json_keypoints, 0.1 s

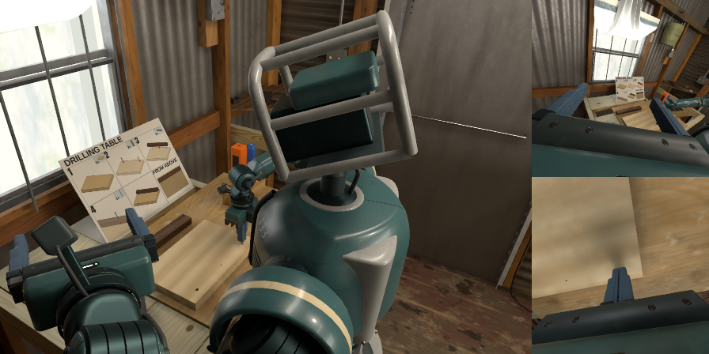R 311 -342 945, 0 -1 -100, -21 -98 0, 0. L 292 251 1405, 73 -68 -7, -68 -73 -1, 110. Base. Camera -23 541 1702, 25 -83 -50, -95 -30 3
{"right": {"points": [310.8, -341.8, 1065.3, 313.4, -332.7, 945.3, 309.2, -352.2, 945.3]}, "left": {"points": [204.2, 332.2, 1413.2, 248.0, 203.3, 1404.0, 336.3, 298.7, 1405.7]}, "base": [0.0, 0.0, 0.000]}

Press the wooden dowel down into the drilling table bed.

{"right": {"points": [302.1, -361.4, 1085.9, 310.1, -351.3, 965.9, 304.5, -377.7, 966.3]}, "left": {"points": [204.5, 332.1, 1413.1, 248.2, 203.2, 1403.9, 336.5, 298.5, 1405.5]}}
